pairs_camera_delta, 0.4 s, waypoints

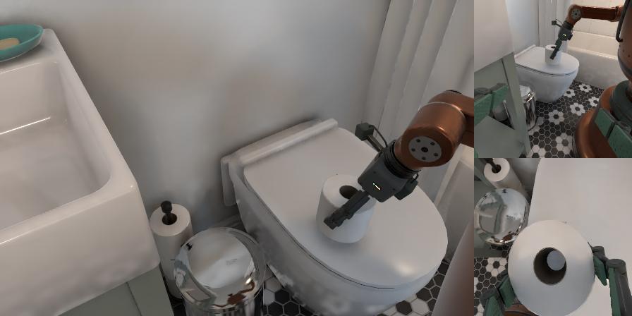R 224 98 829, -29 50 82, 63 -55 55, 92. L -128 295 353, 55 -22 81, 74 57 -35, 138. Camera 1194, -4 -73 -69

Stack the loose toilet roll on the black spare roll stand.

R: position x=-152 y=-20 z=+45 rotation rx=-0.3 ry=-2.5 rz=-2.6 grip=-2 | L: position x=+0 y=+0 z=+0
